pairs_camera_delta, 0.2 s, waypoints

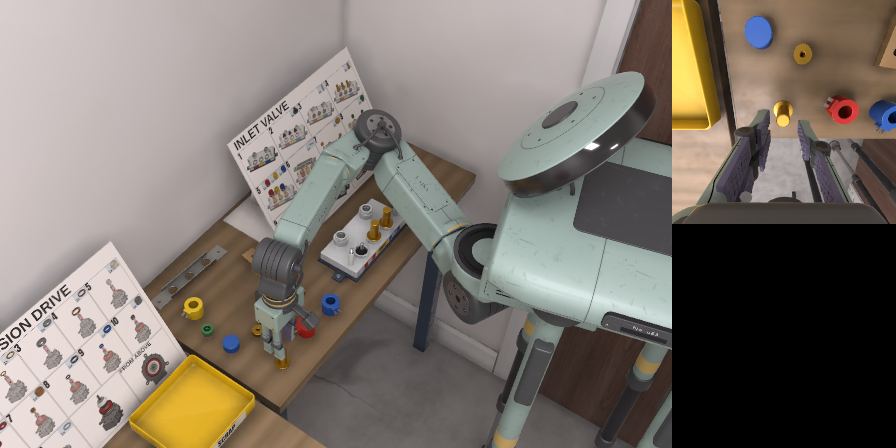R -106 226 1589, -2 66 75, 58 -60 55, 33. Base. Camera 2178, 2 -66 -75

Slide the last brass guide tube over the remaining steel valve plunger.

position x=+0 y=+7 z=+8 rotation rx=+0.0 ry=+0.0 rz=+0.0 | base forward=+0 left=+0 turn_left=+0.0
